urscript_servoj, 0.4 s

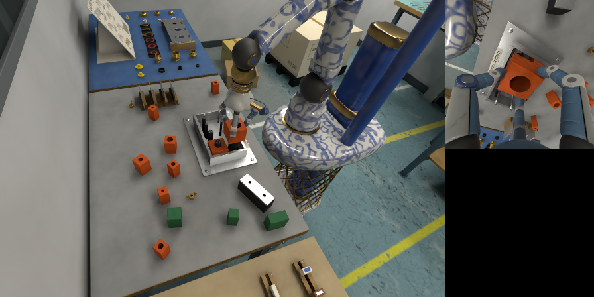R joints -10 0 -2 123 1 57 8, 387 50 148, 0 1 -100, 100 -1 0, 60, tips 0 -35 146, 35 21 146, -33 19 146. Torso joints 528. Base. Camera 653 561 705, -26 -59 -77, -94 33 7
servoj([-0.1786, 0.0033, -0.0353, 2.1436, 0.0139, 0.9887, 0.1431])
rq_move(147)
set_thumb([0.000, -0.035, 0.146])
set_index([0.035, 0.021, 0.146])
set_middle([-0.033, 0.019, 0.146])
set_torso([0.528])
set_base([0.000, 0.000, 0.0000])

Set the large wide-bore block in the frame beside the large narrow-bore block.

servoj([-0.1784, -0.0024, -0.0348, 2.1831, 0.0147, 0.9348, 0.1303])
rq_move(174)
set_thumb([0.000, -0.027, 0.144])
set_index([0.021, 0.014, 0.143])
set_middle([-0.017, 0.014, 0.142])
set_base([0.000, 0.000, 0.0004])
